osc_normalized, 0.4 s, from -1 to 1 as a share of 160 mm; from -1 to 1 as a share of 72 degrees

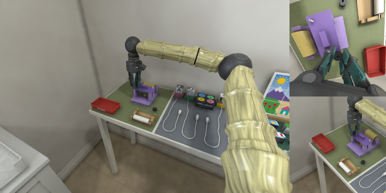R 796 -282 117, 0 0 -100, -15 99 0, 23. Base. Head -25 34. Camera 131 -38 496, 75 -35 -56, -42 -91 0

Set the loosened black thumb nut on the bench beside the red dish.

[-0.002, 0.000, 0.003, 0.003, 0.000, 0.233, 1.00, 0.000, 0.000, 0.000, 0.000, 0.000]
